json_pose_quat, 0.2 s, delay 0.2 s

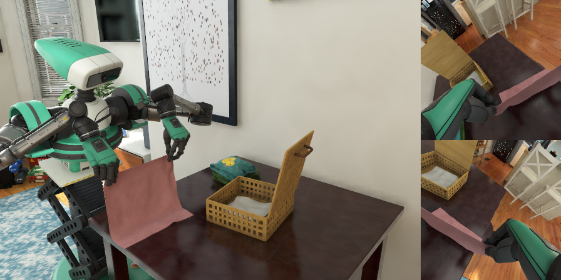R 447 -141 938, -17 9 -98, 98 -3 -18, 0, tips 13 40 125, 24 48 125, 2 47 125, -10 43 56, -22 42 51. L 453 94 939, -19 -8 -98, -98 4 19, 0, tips 14 -41 125, 24 -49 125, 4 -48 126, -10 -43 56, -22 -42 51. Camera 1264 -603 1352, -63 71 -32, 75 66 -3
{"right": {"position": [0.447, -0.141, 0.938], "rotation": [0.093, -0.716, -0.691, 0.031], "gripper": 0.000, "thumb": [0.013, 0.040, 0.125], "index": [0.024, 0.048, 0.125], "middle": [0.002, 0.047, 0.125], "ring": [-0.010, 0.043, 0.056], "little": [-0.022, 0.042, 0.051]}, "left": {"position": [0.453, 0.094, 0.939], "rotation": [0.098, 0.691, -0.715, -0.037], "gripper": 0.000, "thumb": [0.014, -0.041, 0.125], "index": [0.024, -0.049, 0.125], "middle": [0.004, -0.048, 0.126], "ring": [-0.010, -0.043, 0.056], "little": [-0.022, -0.042, 0.051]}}

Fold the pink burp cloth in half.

{"right": {"position": [0.439, -0.141, 0.930], "rotation": [0.101, -0.716, -0.690, 0.041], "thumb": [0.017, 0.060, 0.117], "index": [0.022, 0.041, 0.122], "middle": [0.005, 0.039, 0.121], "ring": [-0.011, 0.043, 0.055], "little": [-0.021, 0.041, 0.051]}, "left": {"position": [0.446, 0.095, 0.931], "rotation": [0.106, 0.691, -0.713, -0.047], "thumb": [0.017, -0.060, 0.117], "index": [0.021, -0.040, 0.122], "middle": [0.005, -0.039, 0.121], "little": [-0.021, -0.042, 0.051]}}
